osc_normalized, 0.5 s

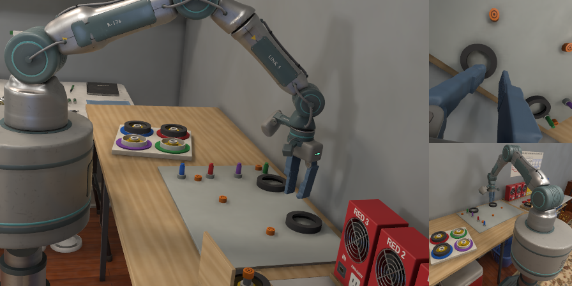R 681 -149 88, 0 1 -100, -40 92 1, 30. Base. Camera 40 -1373 676, 30 89 -33, 95 -28 11

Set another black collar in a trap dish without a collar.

[0.015, -0.029, -0.155, 0.000, 0.000, 0.000, 0.34, 0.000, 0.000, 0.000]
